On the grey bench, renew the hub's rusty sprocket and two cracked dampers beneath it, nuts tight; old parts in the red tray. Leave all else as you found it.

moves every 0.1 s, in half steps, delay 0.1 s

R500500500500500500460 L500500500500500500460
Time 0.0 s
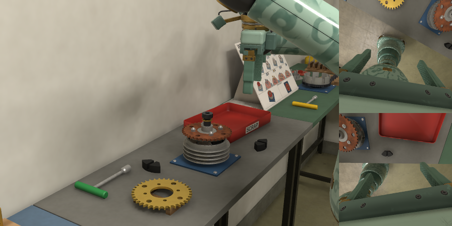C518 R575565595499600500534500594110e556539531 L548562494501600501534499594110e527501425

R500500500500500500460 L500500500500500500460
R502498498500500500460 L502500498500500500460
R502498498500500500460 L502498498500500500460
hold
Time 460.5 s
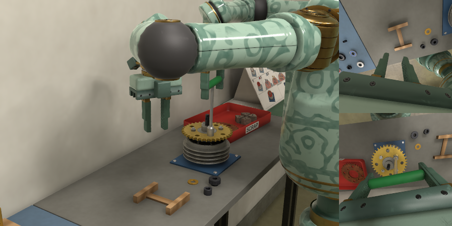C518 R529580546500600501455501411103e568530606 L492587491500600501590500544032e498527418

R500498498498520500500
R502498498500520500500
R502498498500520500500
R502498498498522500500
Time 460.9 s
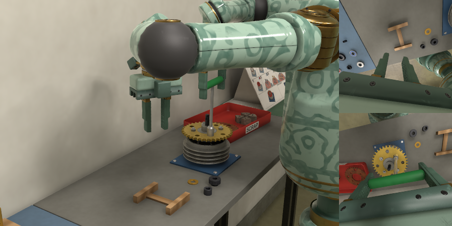C518 R529580546500600501447501415103e568529606 L492587491500600501590500544032e498527418

R502498498498522500500
R500498498498522500500
R500498498500522500500
R502498500500498500500
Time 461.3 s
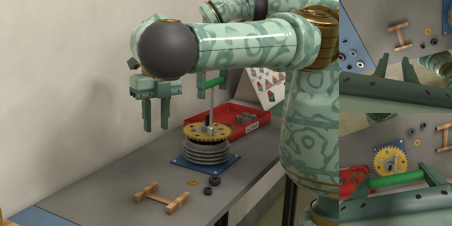C518 R529580546500600501439501421103e568528606 L492587491500600501590500544032e498527418

hold
hold
hold
hold
R500478498
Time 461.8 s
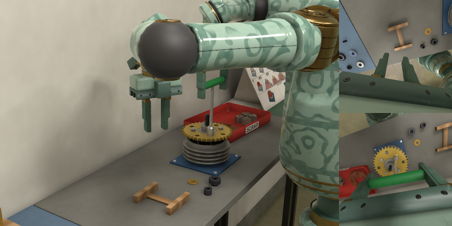C518 R529580546500600501440501420103e568528606 L492587491500600501590500544032e498527418

R500458498
R502448498
R501448504500494500500
R495446528500470500500
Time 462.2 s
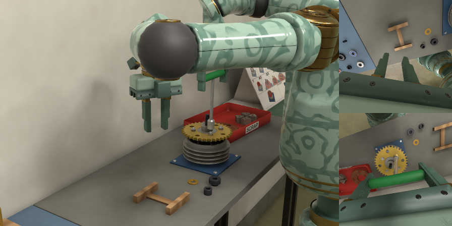C518 R529574545500600501440501420103e568522606 L492587491500600501590500544032e498527418

R491450553500446500500
R488466575500434500500
R486488585500430500500
R488520571500430500500
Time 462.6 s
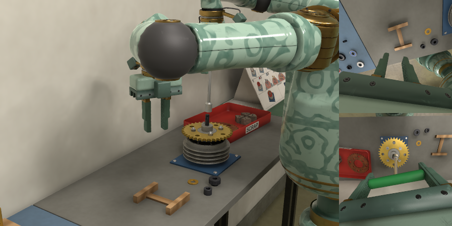C518 R527564555500600501470501405103e572520611 L492587491500600501590500544032e498527418

R494544548502436500500e512576516
R498548522502458500500e505566505
R499538504
R500524498
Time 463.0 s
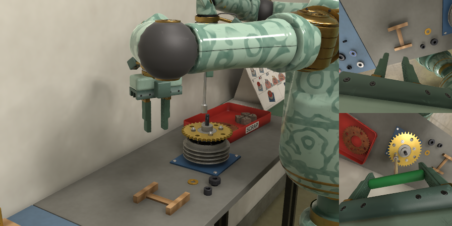C518 R525571566500600501513501401103e576534615 L492587491500600501590500544032e498527418

R502514498
R502506500
hold
hold
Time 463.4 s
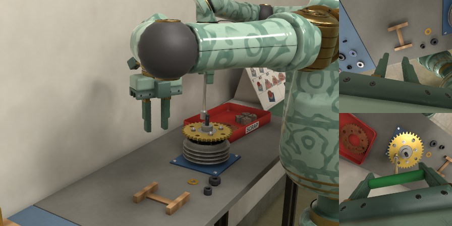C518 R525575566500600501514501401103e576537615 L492587491500600501590500544032e498527418

hold
R502500498
R502504500
R502506500
R502508500
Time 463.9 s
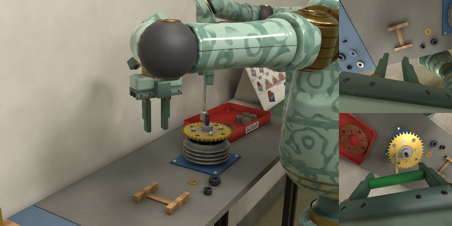C518 R525576566500600501513501401103e576538615 L492587491500600501590500544032e498527418

R502510498
R502510498
R500508500
R500508500
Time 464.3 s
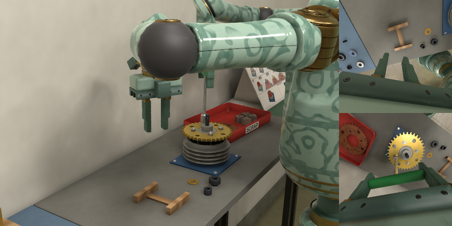C518 R526578566500600501513501401103e577539615 L492587491500600501590500544032e498527418

R502508500
R502510500
R500508500
hold
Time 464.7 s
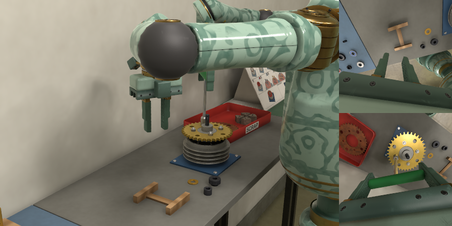C518 R526580566500600501513501401103e577541615 L492587491500600501590500544032e498527418

R502498500
hold
hold
hold
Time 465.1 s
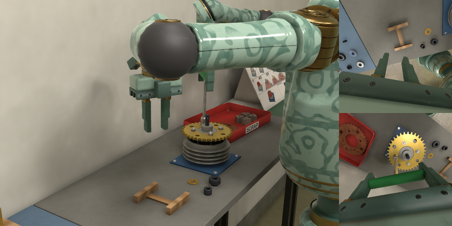C518 R526580567500600501513501401103e577542615 L492587491500600501590500544032e498527418

R500498498
hold
R500498500500504500500
R500498500500518500500
R502498498500532500500
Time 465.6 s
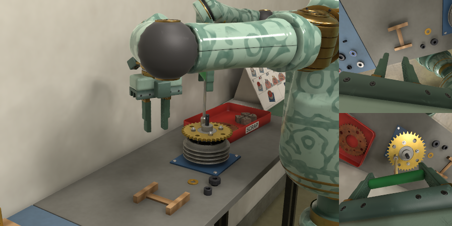C518 R526580566500600501511501401103e577541615 L492587491500600501590500544032e498527418

R502498498500538500500
R502498498500540500500
R500498498498542500500
R500498498500542500500
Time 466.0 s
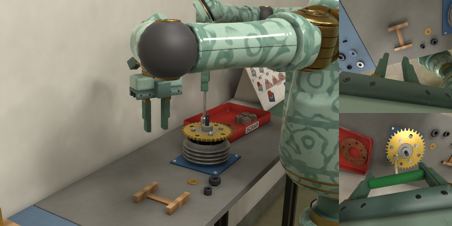C518 R526580566500600501484501401103e577538616 L492587491500600501590500544032e498527418

R500498498500542500500
R502498498500540500500
R502498498500532500500
R500498498500522500500
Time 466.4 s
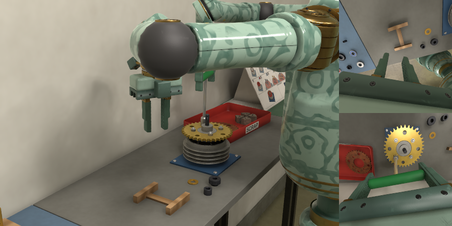C518 R526580566500600501459501409103e577535616 L492587491500600501590500544032e498527418

R500498498500518500500
R500498498500518500500
R500498498498518500500
R500498498498518500500
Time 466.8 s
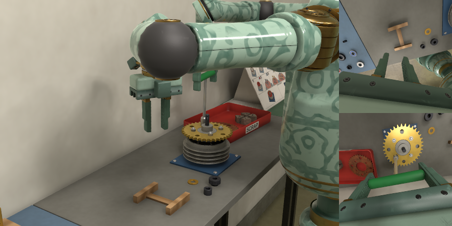C518 R526580566500600501450501413103e577534616 L492587491500600501590500544032e498527418

R502498498500520500500
R502498498500520500500
R500498498500518500500
R500498498498518500500
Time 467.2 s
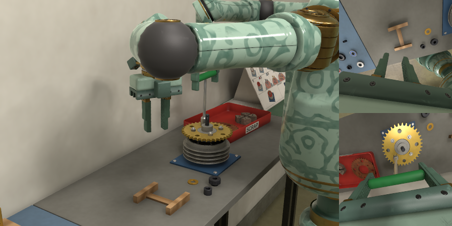C518 R526580566500600501443501418103e577533616 L492587491500600501590500544032e498527418

R500498498498520500500
R500498498498520500500
R500498498500520500500e500502500
R500498498500520500500
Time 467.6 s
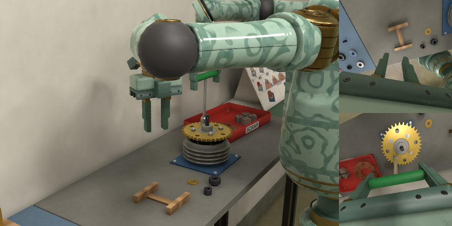C518 R526580566501600501435501424103e577532616 L492587491500600501590500544032e498527418

R500498498500522502500
R500498498498522502500
R500498498498520500500
R500498498498520500500
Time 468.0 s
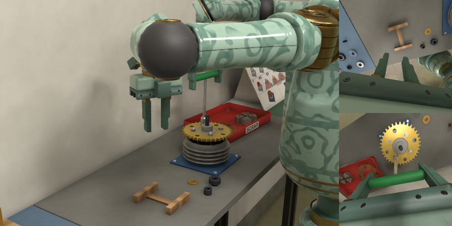C518 R526580566500600501428501431103e577532616 L492586491500600501590500544032e498527418

R500498498500522500500
R500498498500522502500
R500498498500522502500
R500498498500498500500
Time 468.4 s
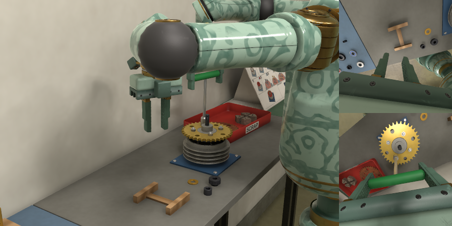C518 R526580566500600501422501437103e577531617 L492587491500600501590500544032e498527418

hold
hold
R502498500
hold
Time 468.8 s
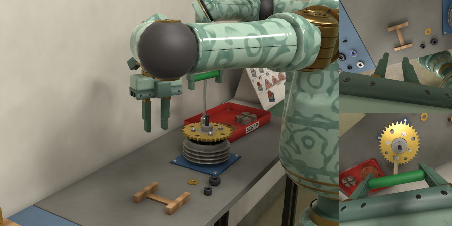C518 R525580566501600501423501436103e577531616 L492587491500600501590500544032e498527418

R502492500
R500474500
R500456500 L505494509503488496500
R502448498 L512482538511452482500
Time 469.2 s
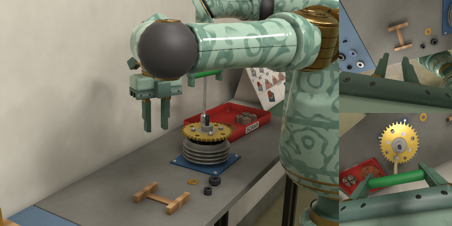C518 R525577566501600501423501436103e577529617 L492586491500600501590499544032e498527418

R502456498495510503500 L518468572515420468500
R499476494484542513500 L524454599513406458500
R498496489472572524500 L528446614510406453500
R500504486464584524500 L530444623504408450500
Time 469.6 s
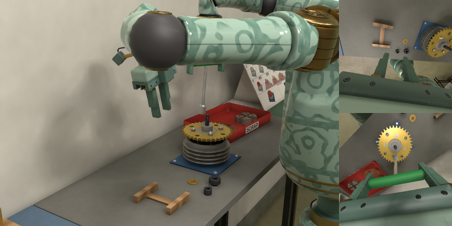C518 R525570565496600496416494447103e579524618 L495581504517598513557479580032e495524425

R500506486458584521500 L532444623499410445500
R498504488453582516500e557550538 L535448621494414440500
R498504488447580512500 L535454619488416435500
R498502488442578509500 L538466612483420432500
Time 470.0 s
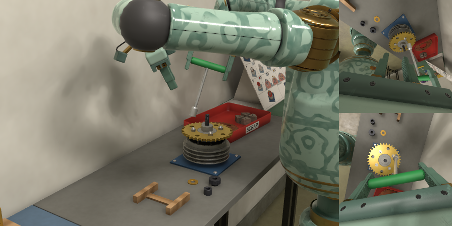C518 R525571563471593477404473510103e591532627 L502569529540586531486472595032e489520440

R498500489437574504500 L539484594482432438500
R498498489433570501500 L537510561490462462500e492528535
R497498491439558500500 L531528532e495530519
R499498494464532500500 L525530518500498498500e497516518
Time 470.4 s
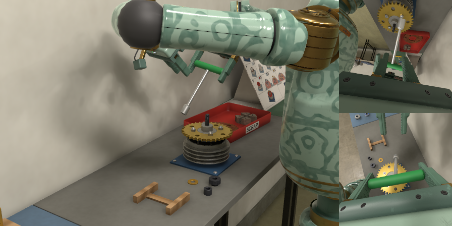C518 R524572560448574458431492572103e603543632 L510567549556570544439500579032e487521453

L520524513e498510512
R502498500498500500500 L513516508e499510508
L507510505e499506504
Le500502500
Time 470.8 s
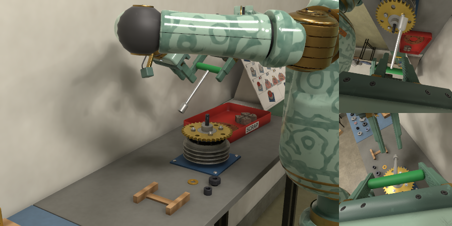C518 R524571560444569454437501578103e607547633 L514571552556570544438500579032e486524455

L502502500
R500498498
hold
L502500500
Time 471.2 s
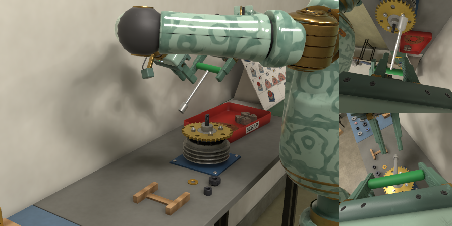C518 R524571560444569454437501578103e607547633 L514572552556570544438500579032e486525456

L508504503
L513512506498498500500
L518520511
L522526516
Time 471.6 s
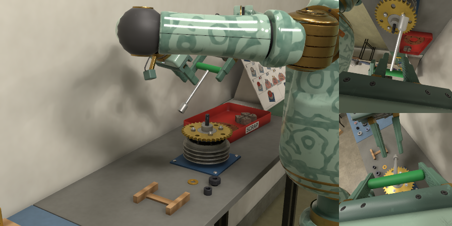C518 R524571560444570454437501578103e607547633 L516574553556571544438500578032e486525457

L523528518
L520526515
L514516511
L508508503
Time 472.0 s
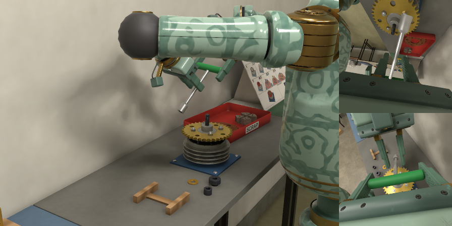C518 R524571560444570454437501578103e607547633 L520579557556570544438501578032e486528461

L504502501
L502500500500500500468
hold
hold
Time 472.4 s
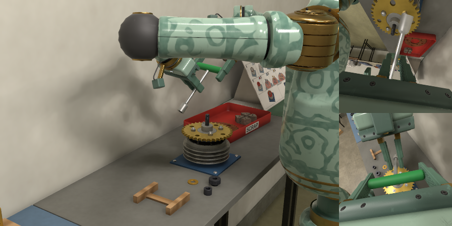C518 R524571560444569454437501578103e607547633 L521580557556571544438501578020e486528462

hold
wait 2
R502500500500500500510
hold
hold
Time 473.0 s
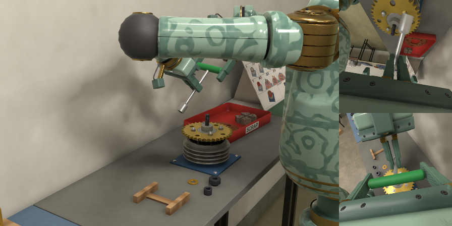C518 R524571560444569454437501578110e607547633 L521580557556571544438501578008e486528462

hold
R504494501
R515482509
R523470518
R529466521
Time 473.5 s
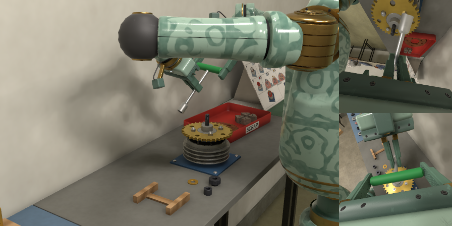C518 R526569561444569455437501578110e609546633 L521580557556571544438501578008e486528462

R529464521
R527464521
R534472528503502496500
R553492549509504485500
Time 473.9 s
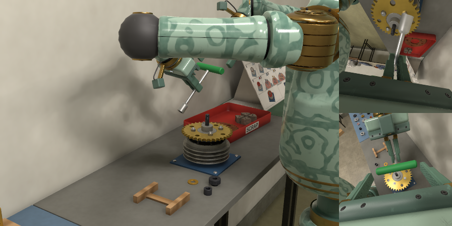C518 R532562566444570455437501578110e616541636 L521580557556571544438501578008e486528462

R569514570514506474500 L495502495505508507500
R579534584517506468500 L476514484517536529500
R580546590520508467500 L454528472528560549500
R580554590520508467500 L436540461531572556500e500514486
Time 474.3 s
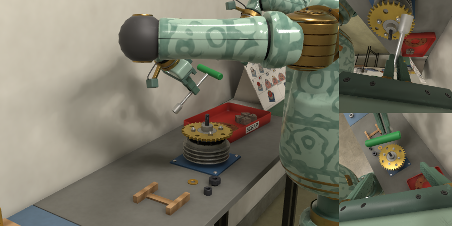C518 R544564579454581463441503581110e629535638 L519581556554573542447491584008e486529461

R580556590522508467500 L424548455529576556500
R580558590522510467500 L421550452526580553500
R577558588522510467500 L419550450522582550500
R568550578522510467500 L417552450518584548500
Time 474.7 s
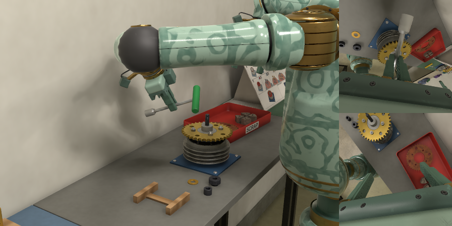C518 R563577600474595480448504585110e643533638 L501593546540586531518459590008e486534458

R556542564523510469500 L419552450517586545500
R543532548523510469500 L419552450513588543500
R531522534521508473500 L419552450509590542500
R515510517513504484500 L419554452506592539500
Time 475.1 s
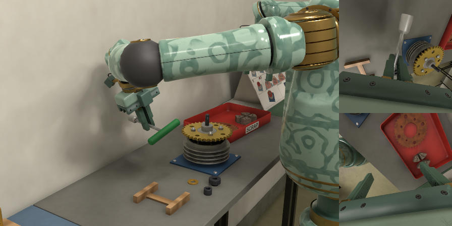C518 R574585613495600496455501589110e646533637 L484604536526594521578466553008e487540455

L419556452502592535500
R502500500 L421556452499594532500
L427556453495596530500e505524509
L438556461491596527500e504522515
